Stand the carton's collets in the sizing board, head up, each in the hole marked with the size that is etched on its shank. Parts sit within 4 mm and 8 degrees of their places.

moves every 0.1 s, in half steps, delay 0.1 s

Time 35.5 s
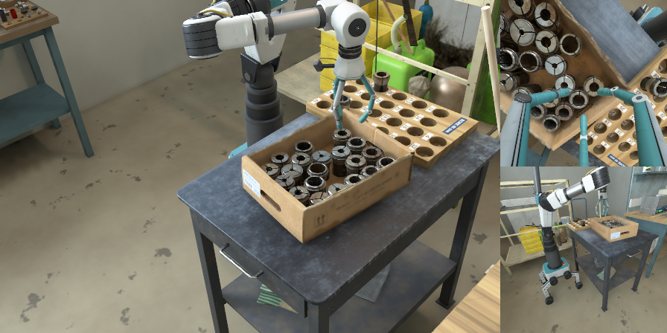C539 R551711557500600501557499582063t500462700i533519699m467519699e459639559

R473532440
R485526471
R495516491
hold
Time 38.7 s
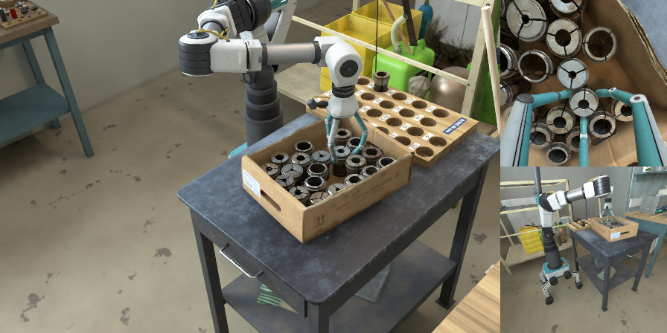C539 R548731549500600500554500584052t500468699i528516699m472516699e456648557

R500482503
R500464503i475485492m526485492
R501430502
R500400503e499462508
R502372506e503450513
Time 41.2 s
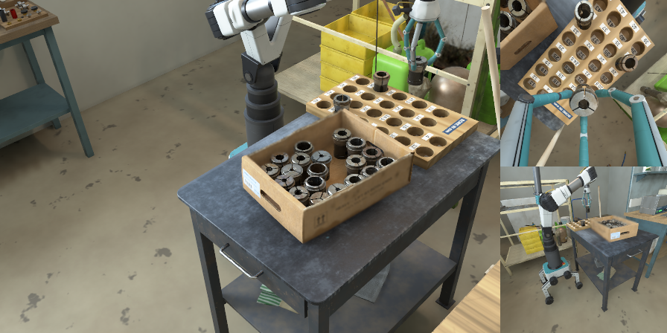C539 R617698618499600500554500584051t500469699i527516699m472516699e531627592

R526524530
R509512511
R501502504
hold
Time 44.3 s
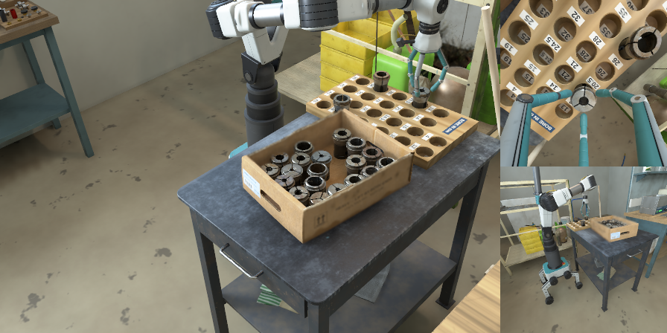C539 R622722623502600501554498584057t500466699i530518699m469518699e534637590

R460412450t500497500m498501500
R438436424500502500500t500498501i502501500
R427460408t500498501e420480438
R422480398500504503500e419488437
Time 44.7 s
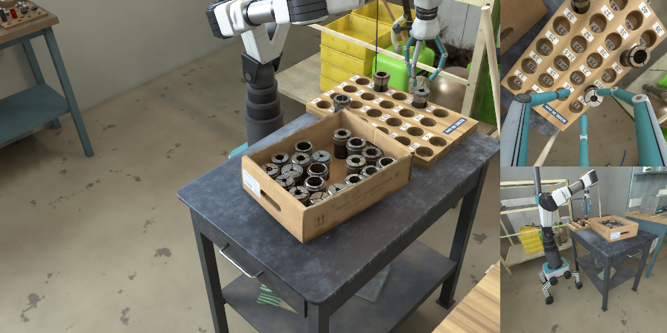C539 R613710611503600501555498583063t500462700i532519699m468519699e523631582

R421490397e417496438
R421496397e417506441
R419498398498502501500e414506446
R419498398e415508450
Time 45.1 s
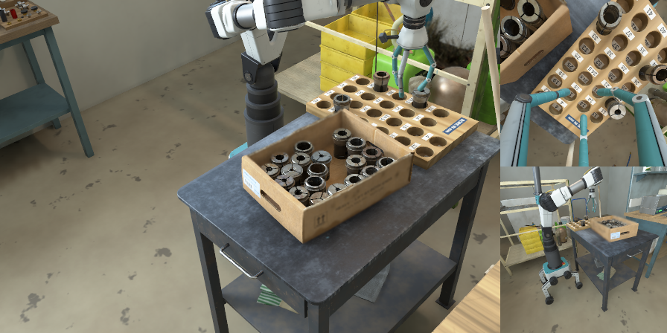C539 R599709593502600501556498583063t500462700i532519699m467519699e508631572

R419498398498504501500e414510456
R420500395e414518459
R420498395e417516463
R421498397498504501500e420516469
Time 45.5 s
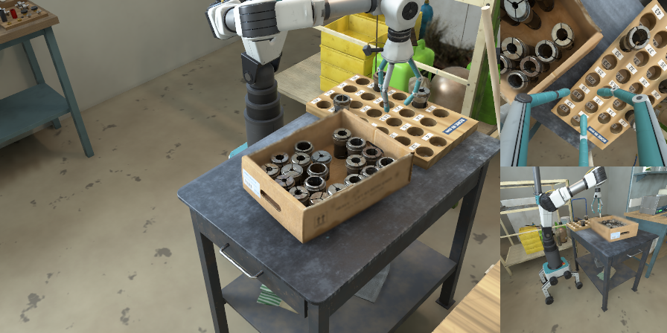C539 R585709575502600501558498582063t500462700i532519699m467519699e492633565

R421496397e423514474
R419498398e425520476
R421498397498502501500e430520479
R421502397498504501500e432522482
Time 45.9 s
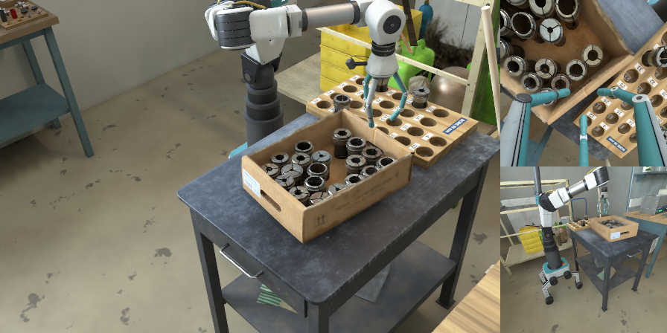C539 R571709556501600501559499581063t500462700i532519699m467519699e478635561

R422508398e438520486
R429518411
R442530426
R463530453498500501500
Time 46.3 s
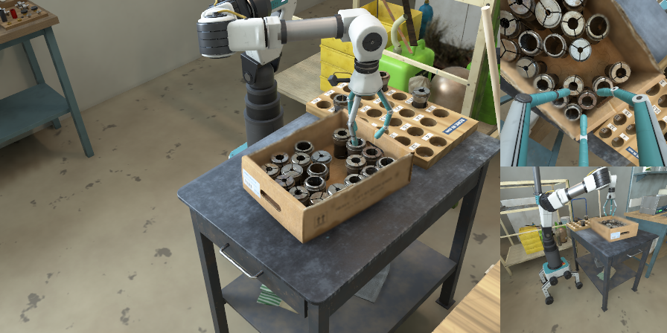C539 R558712540501600501560499580063t500462700i532519699m467519699e467639559

R481526476
R493514495
R498506501
hold
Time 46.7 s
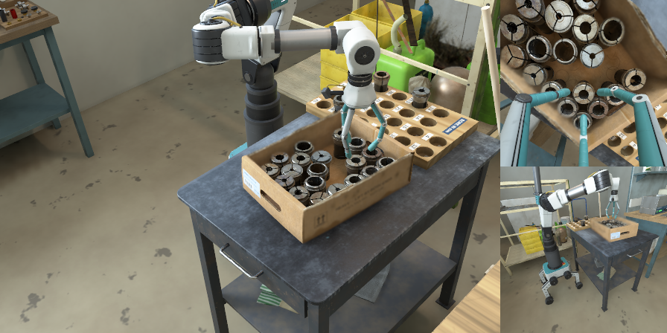C539 R556716537501600500560499580063t500462700i532519699m467519699e466641559

hold
hold
R501506504
R502516503
R501534502
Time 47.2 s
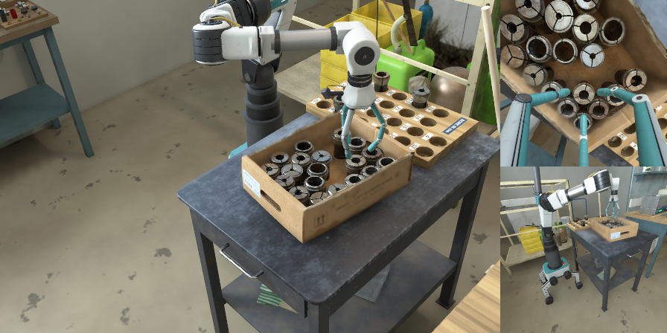C539 R556717537501600500560500580063t500462700i532519699m467519699e466642558

R501546502498502501500
R501550502e509518495
R501544502
R501534504500500500500
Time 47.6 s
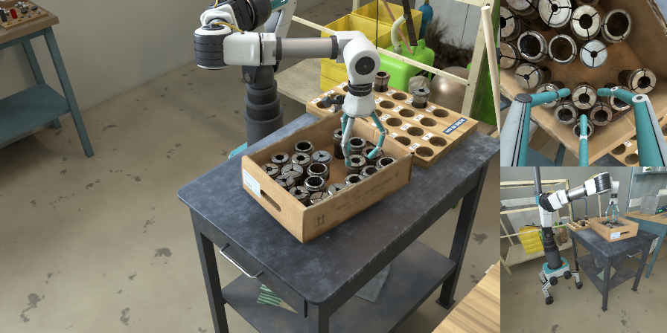C539 R556725536500600500561500579063t500462700i532519699m467519699e467645558

R498526504t500502500i498499500m502499500
R500518503t500505499i495497499m505497499
R500512503t500502500i499499500m501499500
hold
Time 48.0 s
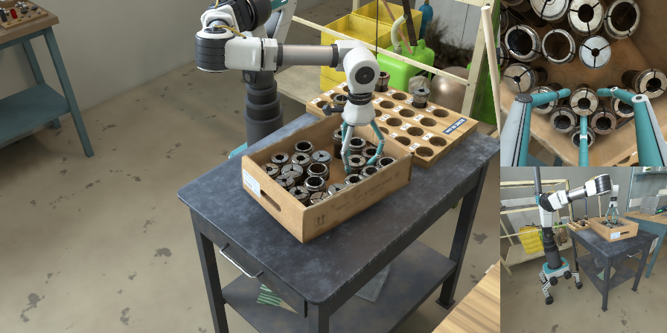C539 R556730536500600500561500579058t500465699i530518699m469518699e467647557

hold
hold
Rt500503500i498499500m502499500
Rm503499500
Rt500509498i489494498m511494498
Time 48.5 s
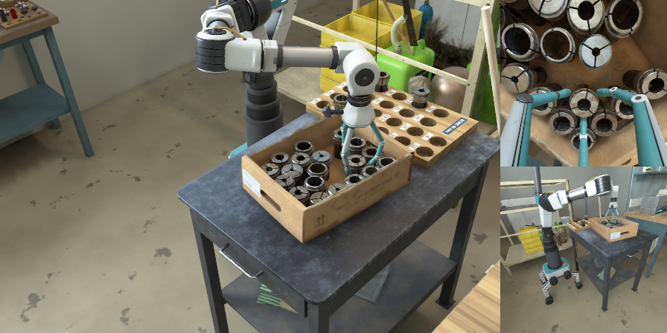C539 R556730536500600500561500579057t500466700i530518699m470517699e467647557

Rt500502500i497498500m500501500
Rt500507498i492495498m509495498
Rt500513497i484491496m517490496
R500494503t500519495i476486493m525485493
R500484503t500520495i475485492m526485492
R500466503i475485492
R502432503
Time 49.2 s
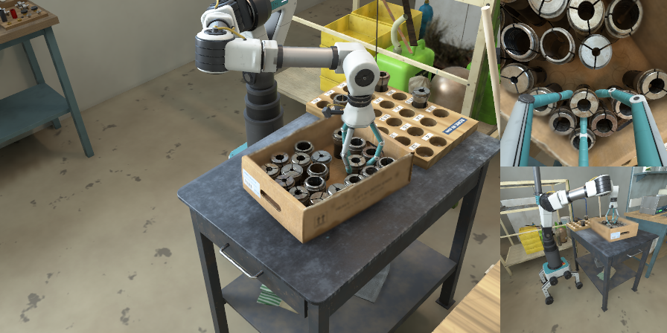C539 R556730536500600500561500579051t500469699i528516699m472516699e467646557

R502400503e502464509
R501372504e504450512
R503362510e511446514
R515372534e520450515
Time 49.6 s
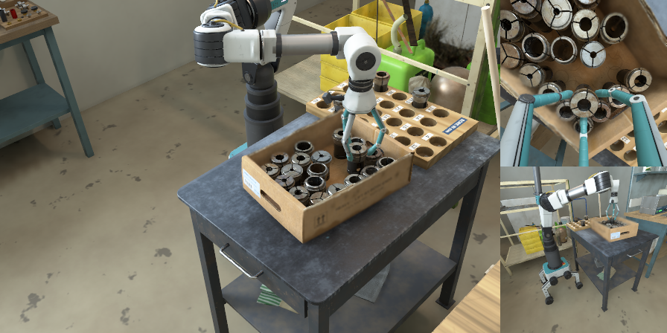C539 R556714536500600500561500579051t500470699i528516699m472516699e467639559

R530394563500502500500e530456515
R546426594500504500500e538460516
R557452613500506500500e544464516
R560472624e548472515
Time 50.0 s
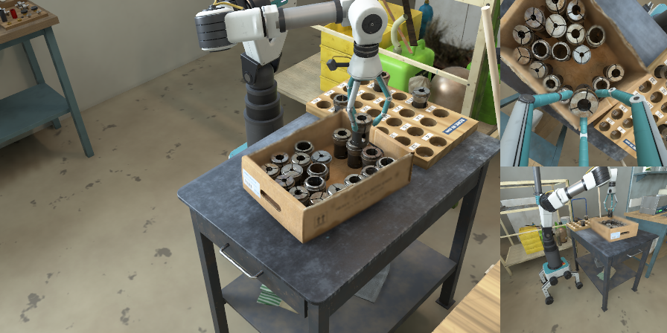C539 R562698547500600500562500579051t500470699i528516699m472516699e472631562

R562486627500506500500e555480515
R564494626e562482517
R564496626500506500500e566478522
R562494627e570476527
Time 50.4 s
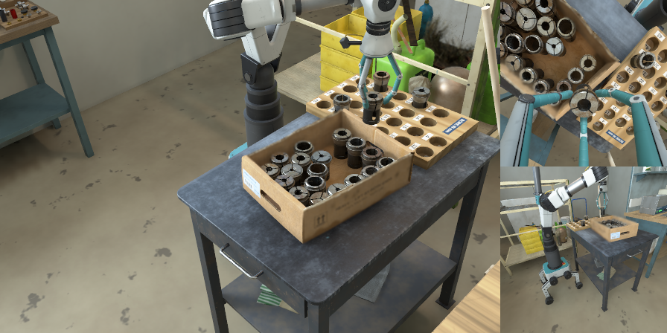C539 R573696568500600500564500577051t500470699i528516699m472516699e483626566

R561494628502506499500e574480528
R562494627i474486492e575480533
R562496627502506499500e581482538
R562494627e580480543
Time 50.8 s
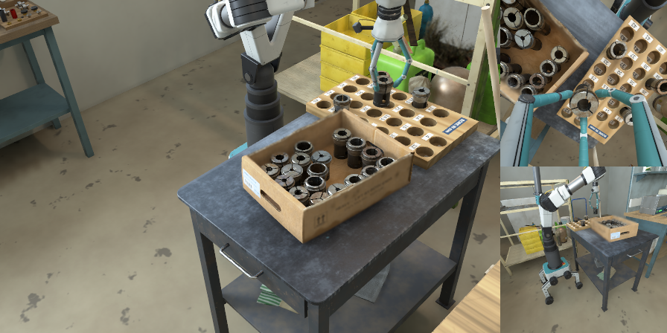C539 R584696589500600500567500575051t500470699i528516699m472516699e496622571

R562494627500506500500m526485491e581484548
R562494627e584490551
R562496627500506500500e584490558
R562498627e583492562
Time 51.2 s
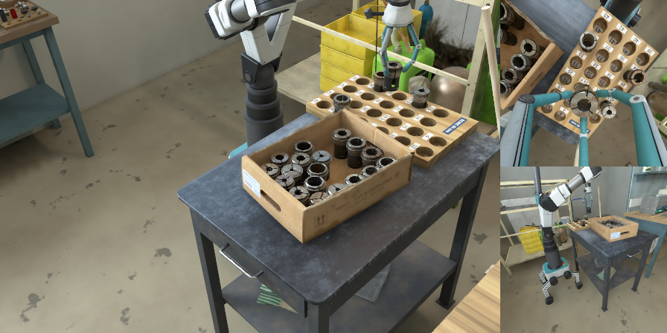C539 R595696611500600500569501572051t500470699i528516699m472516699e511619581

R560502624502504499500e582496565
R555512612502504499500e574502561
R547522595e566508555
R531526565
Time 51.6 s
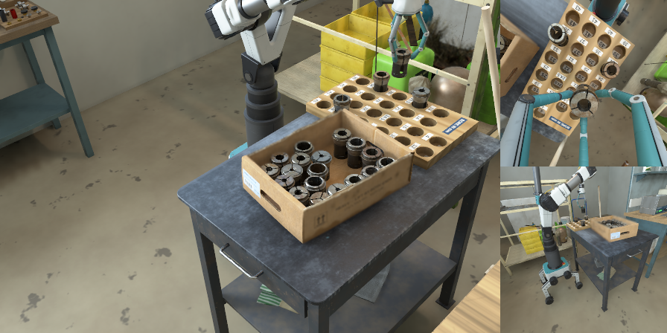C539 R606697631499600500571500571051t500470699i528516699m472516699e525618592

R517522538
R505514516
hold
hold
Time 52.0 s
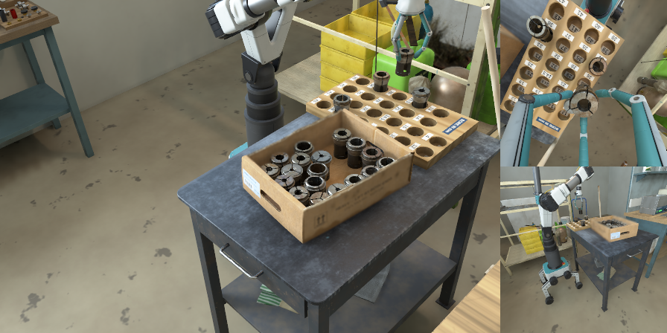C539 R609702637500600500571500570051t500470699i528516699m472516699e528620594

hold
hold
R497510502
R497530502
R497564502500500497500
